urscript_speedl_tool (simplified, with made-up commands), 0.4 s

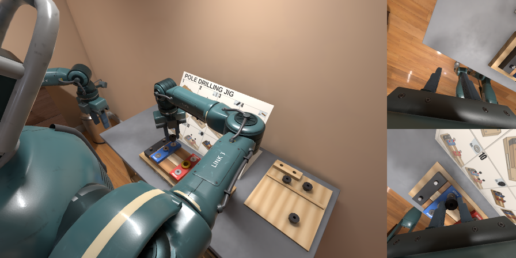R -95 505 533, 0 100 0, 96 0 29, 29. L -390 475 587, -1 100 0, 88 0 -47, 47. Base. Camera 618, -2 66 75, 100 2 0

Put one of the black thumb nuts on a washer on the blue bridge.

right: speedl(in_tool([0.000, 0.000, 0.013, 0.02, 0.00, 0.00]), a=5)
right: rq_move(253)
left: speedl(in_tool([0.000, 0.000, 0.000, 0.00, 0.00, 0.00]), a=5)
left: rq_move(147)
set_base([0.000, 0.000, 0.000])
